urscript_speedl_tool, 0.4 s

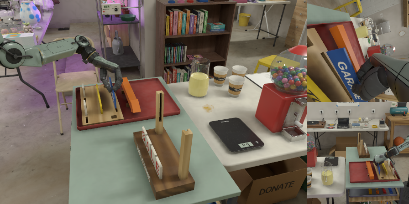R -196 562 1045, 17 81 -57, 96 0 29, 3, tips 20 43 148, 27 64 150, 5 64 150, -16 59 146. Base. Camera 650, 0 52 85, 100 -1 0

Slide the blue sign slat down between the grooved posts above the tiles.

speedl(in_tool([-0.016, 0.002, -0.005, -0.01, 0.00, 0.00]), a=5)
rq_move(255)
set_thumb([0.000, 0.000, 0.000])
set_index([0.000, 0.000, 0.000])
set_middle([0.000, 0.000, 0.000])
set_ring([0.000, 0.000, 0.000])
set_base([0.000, 0.000, 0.000])
